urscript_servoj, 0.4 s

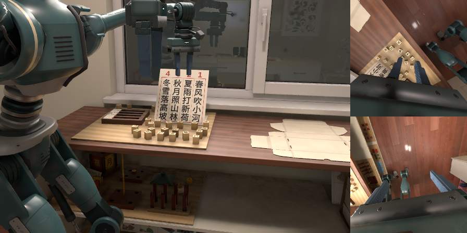R joints -26 134 39 109 -52 82 -140, 401 -262 392, 0 0 -100, 0 -100 0, 110. L joints 118 60 -112 112 -76 88 -10, 414 275 297, 0 -1 -100, -85 -52 0, 33. Torso joints 381. Base. Camera 523 -895 478, -11 95 -28, 99 12 0
servoj([-0.4576, 2.3381, 0.6750, 1.8949, -0.9073, 1.4259, -2.4373]) # right
rq_move(0) # right
servoj([2.0639, 1.0540, -1.9464, 1.9579, -1.3260, 1.5327, -0.1669]) # left
rq_move(178) # left
set_torso([0.381])
set_base([0.000, 0.000, 0.0000])

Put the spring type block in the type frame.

servoj([-0.4577, 2.3386, 0.6752, 1.8940, -0.9070, 1.4267, -2.4378]) # right
servoj([2.0170, 1.1507, -2.0203, 1.9345, -1.4165, 1.4664, 0.5259]) # left
set_base([0.000, 0.000, -0.0004])
